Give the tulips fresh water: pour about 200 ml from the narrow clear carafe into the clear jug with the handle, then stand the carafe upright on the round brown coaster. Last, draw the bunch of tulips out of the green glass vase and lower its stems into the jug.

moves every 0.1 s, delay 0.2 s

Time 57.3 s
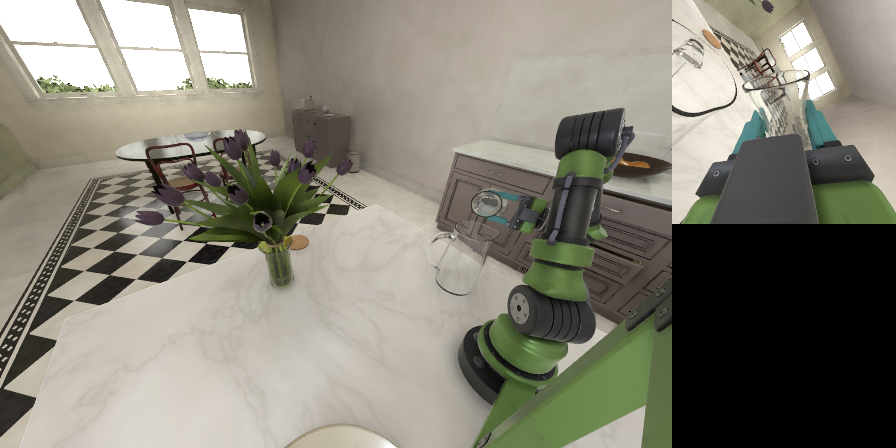C533 R609577398420498560522406526057e607519349

R500498500
hold
R500498500503500497500
R499497498507500495500
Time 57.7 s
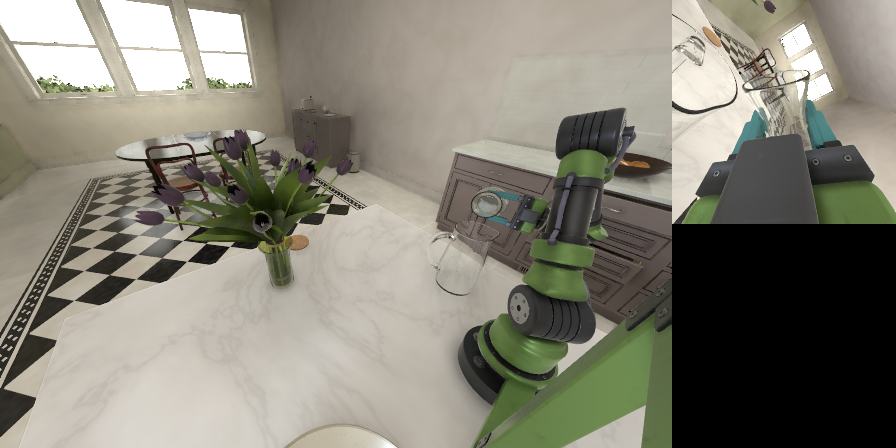C533 R610577398420498560521405524057e607519349

R497495495510500492500
R497493495510500492500e498494491
R498493497510500492500e499495491
R499494498509500493500e499496493
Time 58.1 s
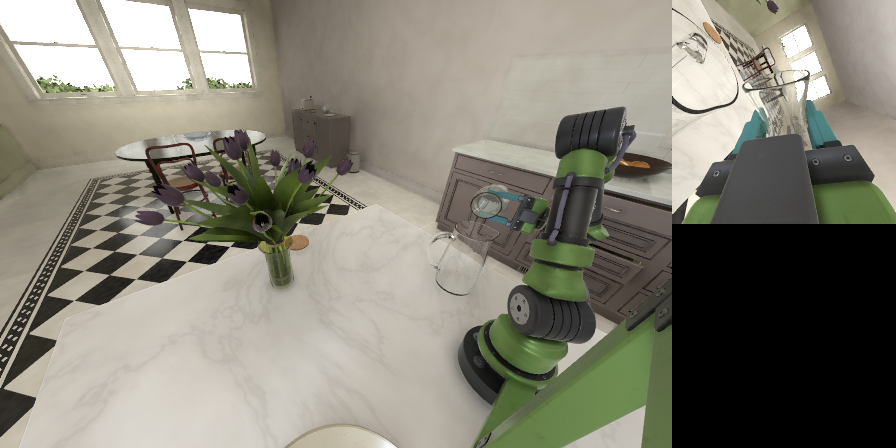C533 R609576397420498560518404520057e606518348

R499495499508500493500e498497494
R499496499508500494500e499497495
R499496499507500495500e500498495
R499496499506500495500
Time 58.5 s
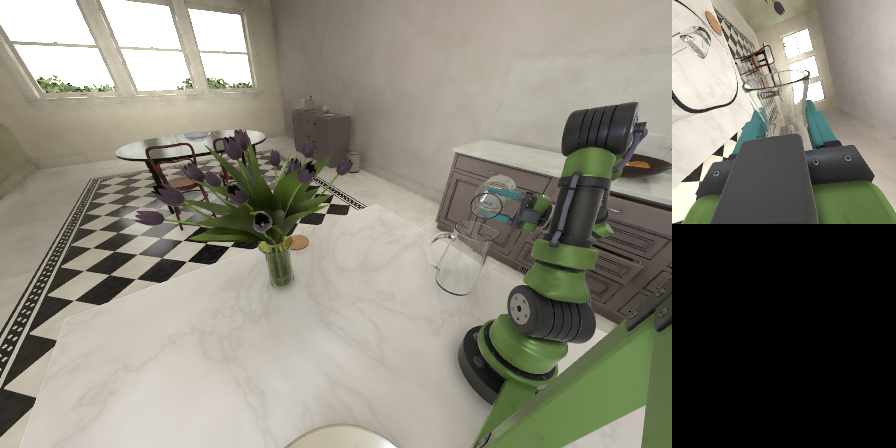C533 R608574396420499560508401509057e605516345

R499496499506500495500
R499497499506500495500
R499497499506500496500
R499497499506500496500
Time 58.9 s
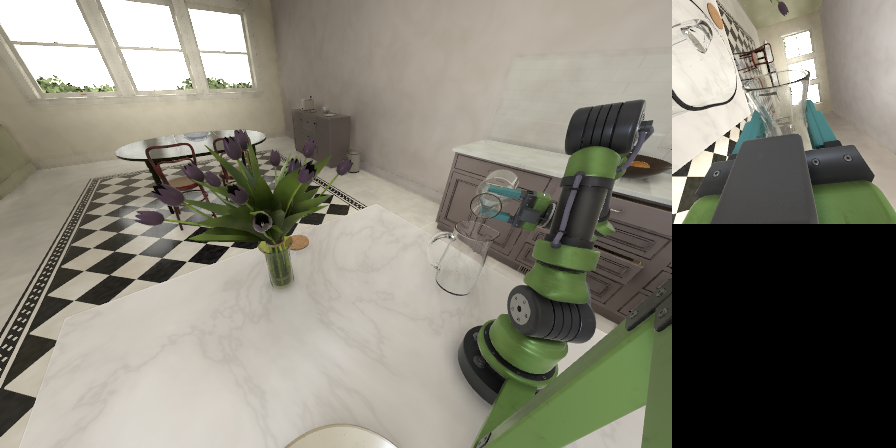C533 R608573395420500560503400503057e604516343

R500497499505499496500
R500497499505499496500
R499497499505500497500
R499497500505501497500
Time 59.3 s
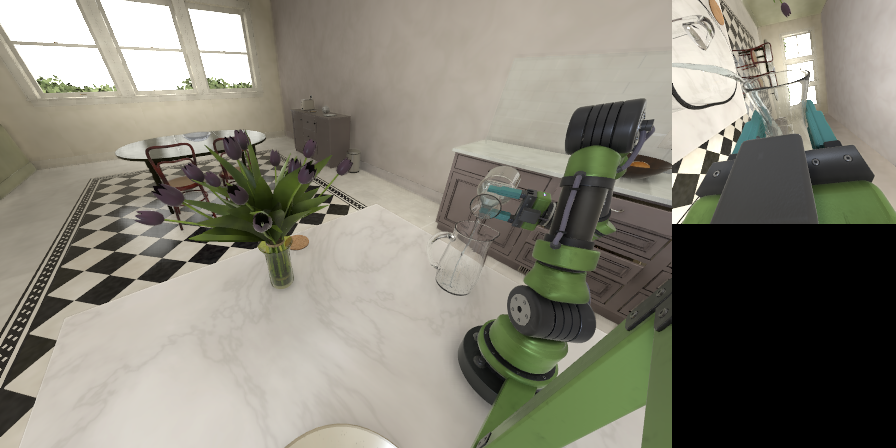C533 R607572395420500560499400499057e604515342

R500497500504500497500
R500497499504500497500
R499497499504500497500
R499498499504500497500
